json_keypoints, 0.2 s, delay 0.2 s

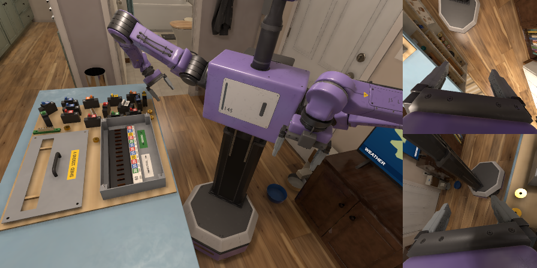R -52 -468 940, -5 69 -72, 87 -32 -37, 94. L 300 197 1134, 0 0 -100, 0 100 0, 94. Base. Camera 806 108 1562, -70 -28 -66, -44 89 9
{"right": {"points": [-45.3, -551.2, 1026.4, -101.4, -450.0, 961.2, -2.3, -486.7, 918.5]}, "left": {"points": [300.5, 197.3, 1254.3, 300.4, 254.1, 1134.2, 300.6, 140.1, 1134.4]}, "base": [0.0, 0.0, 0.000]}

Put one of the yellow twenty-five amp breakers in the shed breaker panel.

{"right": {"points": [-43.2, -574.3, 1052.2, -101.6, -521.9, 945.0, 12.4, -522.0, 943.5]}, "left": {"points": [300.3, 197.5, 1254.5, 300.2, 254.2, 1134.4, 300.4, 140.2, 1134.7]}, "base": [0.2, 0.0, 0.000]}
